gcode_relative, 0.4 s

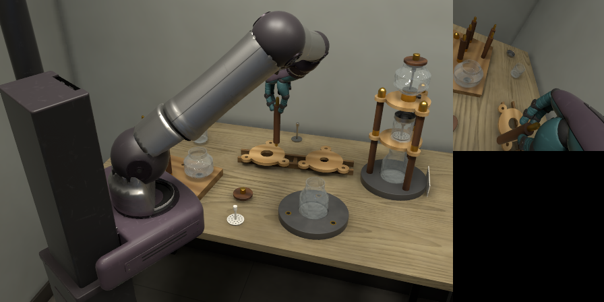R 582 99 257, 1 0 -100, 11 99 0, 12, tips 15 32 124, 24 59 125, 6 60 125, -10 43 56, -22 42 51. Base. Camera -327 -701 848, 56 64 -52, 74 -68 -3

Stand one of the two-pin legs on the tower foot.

G91 G1 X7.6 Y-91.3 Z-9.0 A-0.1 B0.0 C-0.5 S0.0
